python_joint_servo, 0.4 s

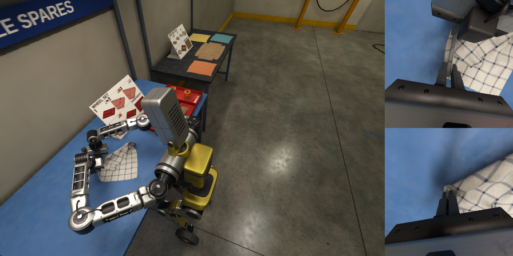R joints 96 -19 -104 29 -69 78 96, 552 120 29, 7 16 -98, -76 -63 -16, 3. L joints 102 52 -95 102 -85 75 0, 491 194 72, 22 -20 -95, -77 -64 -5, 11. Torso joints 312. Base. Camera -219 475 1005, 25 -63 -74, -93 -37 0
right.servo_j([1.682, -0.324, -1.822, 0.508, -1.210, 1.361, 1.674])
right.gripper.move(0.003)
left.servo_j([1.776, 0.906, -1.657, 1.787, -1.478, 1.315, 0.002])
left.gripper.move(0.011)
torso.move(0.312)
base.move(0.000, 0.000, 0.000)

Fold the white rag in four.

right.servo_j([1.669, -0.350, -1.824, 0.452, -1.210, 1.372, 1.651])
right.gripper.move(0.002)
left.servo_j([1.771, 0.905, -1.658, 1.779, -1.476, 1.313, -0.006])
left.gripper.move(0.006)
